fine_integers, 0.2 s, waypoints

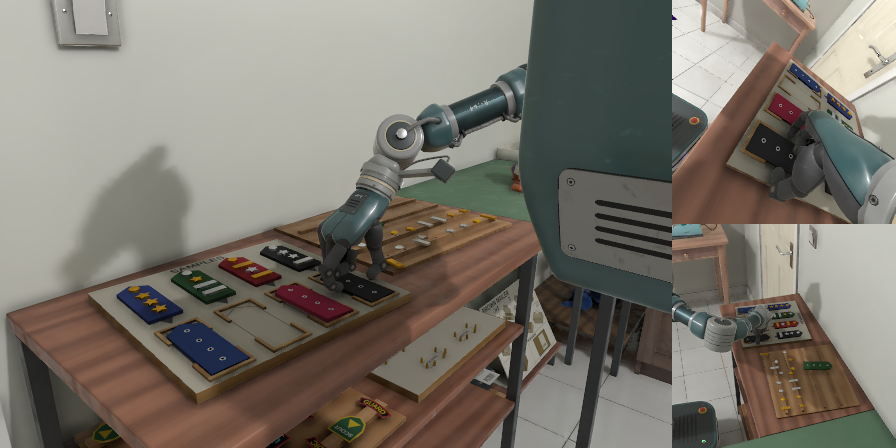R 439 -78 865, -2 0 -100, 3 100 -1, 32, tips 16 15 108, 15 80 109, 6 44 72, -10 41 63, -22 39 56. Base. Camera -37 399 1175, 70 -65 -30, -68 -73 -1
43941,-7806,86547,-456,-31181,79,3194,1584,1473,10823,1545,7954,10926,605,4380,7173,-957,4052,6299,-2160,3931,5615,0,0,0

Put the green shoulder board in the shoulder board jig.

43958,-7791,86680,-456,-31185,76,3153,1587,1452,10812,1544,7868,10843,605,4383,7325,-956,4055,6429,-2051,3867,5884,0,-8,1
